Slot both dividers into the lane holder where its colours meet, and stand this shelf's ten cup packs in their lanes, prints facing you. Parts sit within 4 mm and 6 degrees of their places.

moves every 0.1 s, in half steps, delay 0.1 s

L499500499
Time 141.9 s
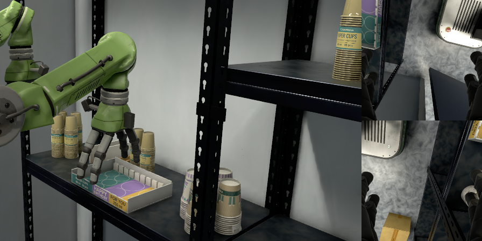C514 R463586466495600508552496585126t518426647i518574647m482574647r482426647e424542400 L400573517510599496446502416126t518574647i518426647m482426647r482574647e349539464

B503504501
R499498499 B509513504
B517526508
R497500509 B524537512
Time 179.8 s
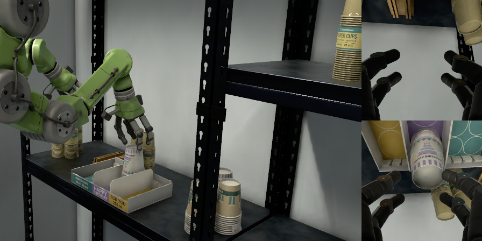C514 R470597551522595522431500572054t519465647i518535647m482534647r482466647e427564471 L416580604547570554424500565059t518538647i518463647m482462647r482538647e345575517

R581480432508534479500
R586490431510536478500
R587500432510536478500
R588502434510534478500
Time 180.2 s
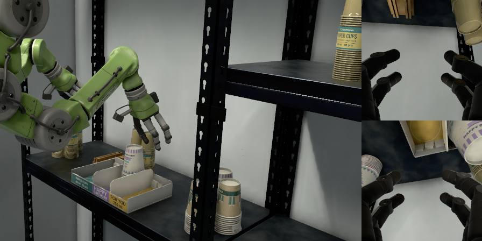C514 R490592535542588520453503588054t519465647i518535647m482535647r482465647e426568462 L416580603547570554424500565059t518538647i518463647m482462647r482538647e345575517

R588506434508534479500
R588510434508534479500e500512482 Le500502500
R587512438508532479500
R579512442507528481500
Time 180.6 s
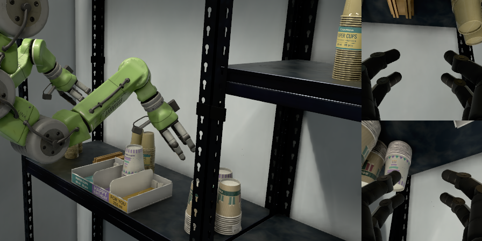C514 R510594521559580513476502597054t519465647i518535647m482535647r482465647e426571458 L416580603547570554424500565059t518538647i518463647m482462647r482538647e345575517

R560506456506520486500
R540504469503510492500
R521502484
hold
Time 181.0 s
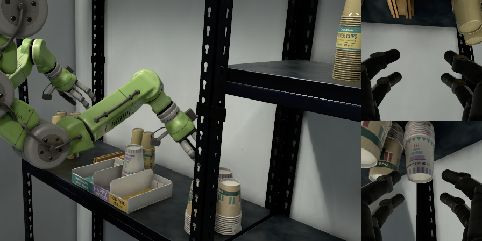C514 R521595513566575508488500599054t519465647i518535647m482535647r482465647e427572457 L416580603547570554424500565059t518538647i518463647m482462647r482538647e345575517

hold
hold
hold
R506500500500502506500
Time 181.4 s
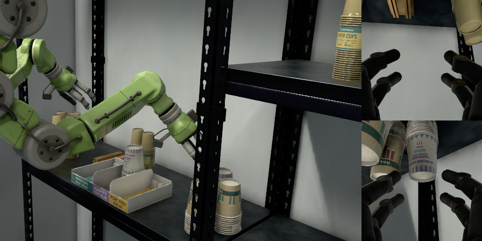C514 R522595513567574508488500599054t519465647i518535647m482535647r482465647e427572457 L416580603547570554424500565059t518538647i518463647m482462647r482538647e345575517

R511502501499502514500
R520504504497502521500
R525506504497502527500
R530506503497502532500
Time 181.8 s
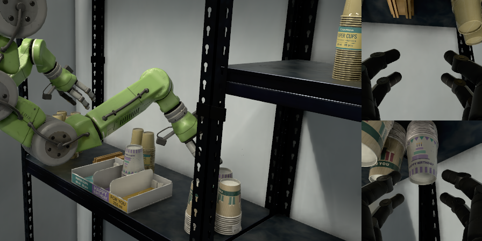C514 R524596513560580506489500599054t519465647i518535647m482535647r482465647e432570461 L416580603547570554424500565059t518538647i518463647m482462647r482538647e345575517

R531506502497504535500
R528506504498504531500
R524510503499502525500
R517522501499502517500
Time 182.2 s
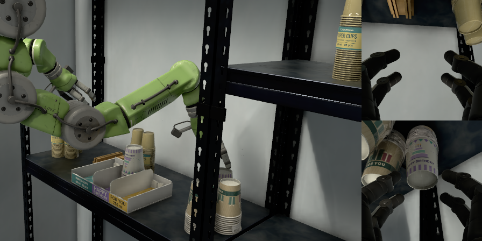C514 R530599514539592503492500600054t519465647i518535647m482535647r482465647e446563469 L416580604547570554424500565059t518538647i518463647m482462647r482538647e345575517

R510532499498500510500
R504530499500500503500
R501522499
R497512500
